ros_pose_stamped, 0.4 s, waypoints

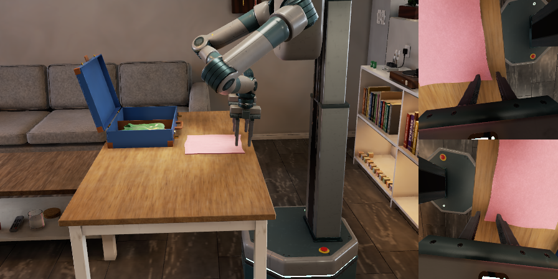R 286 -57 42, 7 0 -100, 100 0 7, 45. L 289 154 42, 7 0 -100, -100 0 -7, 44. Base. Camera 441 2065 701, 0 -95 -32, -100 1 -2
right_pose: {position: {x: 0.2863, y: -0.0567, z: 0.0415}, orientation: {x: 0.705, y: 0.708, z: 0.025, w: 0.026}}
right_gripper: {position: 0.0450}
left_pose: {position: {x: 0.2892, y: 0.1535, z: 0.0421}, orientation: {x: -0.708, y: 0.706, z: -0.025, w: 0.026}}
left_gripper: {position: 0.0436}
base: {forward: 0.0000, left: 0.0000, turn_left: 0.000}

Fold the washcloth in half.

right_pose: {position: {x: 0.2852, y: -0.0556, z: 0.0128}, orientation: {x: 0.705, y: 0.708, z: 0.025, w: 0.021}}
left_pose: {position: {x: 0.2900, y: 0.1532, z: 0.0123}, orientation: {x: -0.707, y: 0.706, z: -0.025, w: 0.026}}
base: {forward: -0.0001, left: 0.0002, turn_left: 0.000}
